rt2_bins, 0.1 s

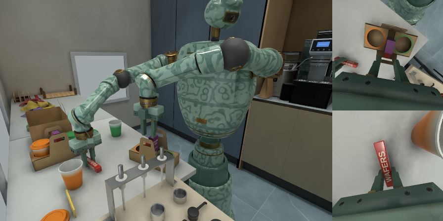R 596 -303 18, -2 0 -100, 100 -5 -2, 21. L 446 -96 154, 0 -2 -100, -10 99 -2, 35. Base. Camera 904 313 456, -77 -55 -32, -58 81 1

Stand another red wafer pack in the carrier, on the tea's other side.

0 128 128 142 128 128 128 209 133 132 138 110 126 128 158 128 128 128
